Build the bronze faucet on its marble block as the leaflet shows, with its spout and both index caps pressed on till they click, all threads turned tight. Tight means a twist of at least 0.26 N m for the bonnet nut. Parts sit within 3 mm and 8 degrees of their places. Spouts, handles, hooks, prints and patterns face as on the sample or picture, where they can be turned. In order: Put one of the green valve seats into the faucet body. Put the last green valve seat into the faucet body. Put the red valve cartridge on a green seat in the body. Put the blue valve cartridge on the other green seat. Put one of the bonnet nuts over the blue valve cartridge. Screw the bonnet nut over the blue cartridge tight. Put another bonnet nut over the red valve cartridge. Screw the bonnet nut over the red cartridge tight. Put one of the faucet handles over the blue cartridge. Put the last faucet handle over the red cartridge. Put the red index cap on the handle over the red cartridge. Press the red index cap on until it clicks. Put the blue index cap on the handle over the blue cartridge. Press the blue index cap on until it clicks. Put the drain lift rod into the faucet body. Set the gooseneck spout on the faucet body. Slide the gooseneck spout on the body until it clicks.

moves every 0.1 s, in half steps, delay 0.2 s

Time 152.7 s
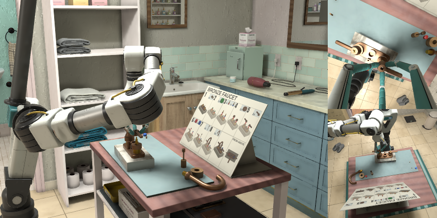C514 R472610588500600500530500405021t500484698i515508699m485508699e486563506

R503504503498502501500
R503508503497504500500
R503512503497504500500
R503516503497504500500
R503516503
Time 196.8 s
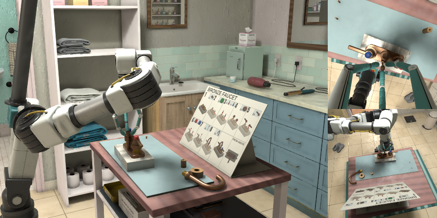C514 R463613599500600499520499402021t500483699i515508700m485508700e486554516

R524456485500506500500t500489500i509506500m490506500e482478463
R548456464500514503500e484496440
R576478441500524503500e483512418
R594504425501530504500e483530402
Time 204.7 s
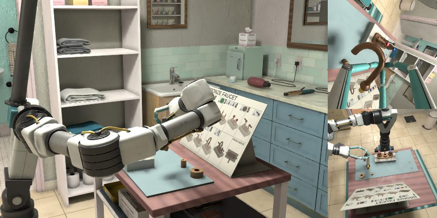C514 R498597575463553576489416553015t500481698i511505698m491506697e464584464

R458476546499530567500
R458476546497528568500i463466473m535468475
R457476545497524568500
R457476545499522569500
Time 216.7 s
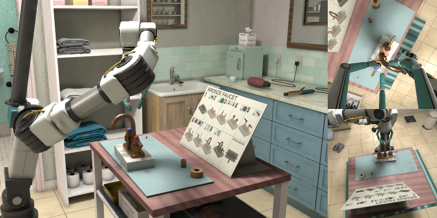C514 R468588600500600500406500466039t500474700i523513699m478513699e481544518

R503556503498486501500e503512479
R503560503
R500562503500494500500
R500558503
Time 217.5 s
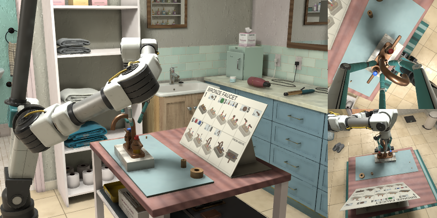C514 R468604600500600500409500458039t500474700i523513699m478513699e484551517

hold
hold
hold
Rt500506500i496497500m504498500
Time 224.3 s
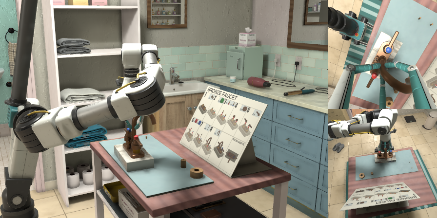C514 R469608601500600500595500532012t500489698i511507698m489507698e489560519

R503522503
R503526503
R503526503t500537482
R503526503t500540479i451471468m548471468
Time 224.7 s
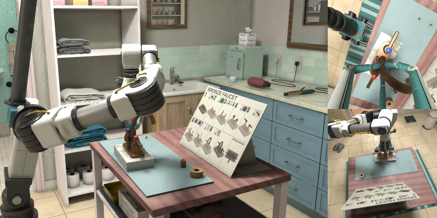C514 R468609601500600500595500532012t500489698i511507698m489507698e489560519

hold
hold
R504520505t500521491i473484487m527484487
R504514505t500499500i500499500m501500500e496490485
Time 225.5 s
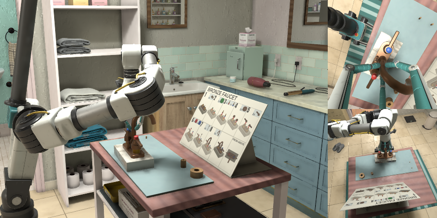C514 R469609601500600500595500532016t500487698i513508698m487508698e489560518

Rt500490501i508504501m492504501
Rt500489501i508504501m491504501
Rt500492501i506503501m493503501
R501502502t500497501
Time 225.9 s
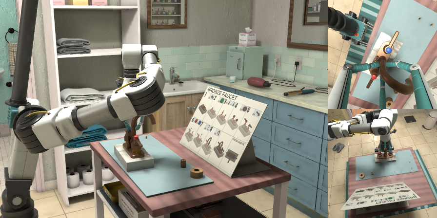C514 R469609601500600500595500532027t500480698i517510698m483511699e489560519

hold
hold
R503504503
R503504503
hold
Ri501500500
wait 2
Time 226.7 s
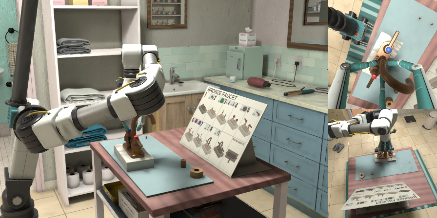C514 R469609601500600500595500532037t500475699i521512699m478513699e488560518

R503492503
R503480503
R501466504
R501456504e485466489
R501440504e476448484
R501426502e467434483
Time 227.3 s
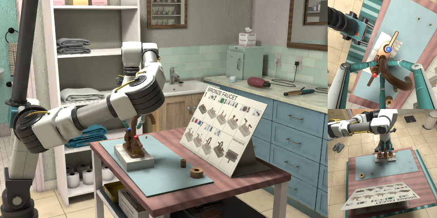C514 R469606600500600500595500532038t500475699i522512699m478513699e488559519

R501418502e459422485
R501418504e459426485
R501432504e461436485
R501452504e470454486
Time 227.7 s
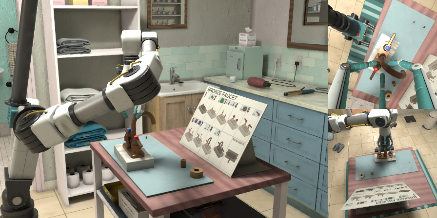C514 R469594600500600500595500532038t500475699i522512699m478513699e484550519

R504476505e479470484
R503490503
hold
hold
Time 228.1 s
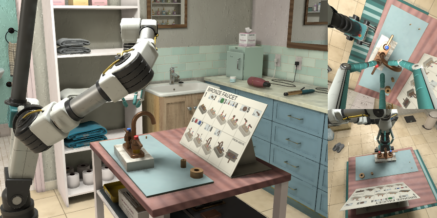C514 R469585601500600500595500532038t500475699i522512699m478513699e480542519

hold
hold
hold
R501502504
R502502506
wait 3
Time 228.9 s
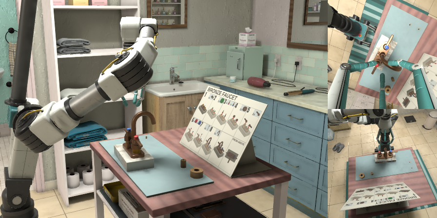C514 R469584600500600500595500532038t500475699i522512699m478513699e479542519

hold
hold
hold
hold
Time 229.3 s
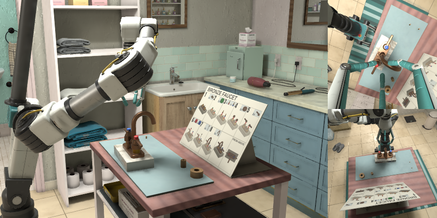C514 R469584601500600500595500532038t500475699i522512699m478513699e480542519

hold
hold
hold
hold
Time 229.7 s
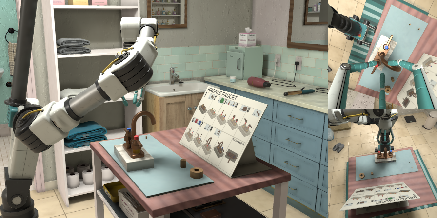C514 R469584601500600500595500532038t500475699i522512699m478513699e480542519

done
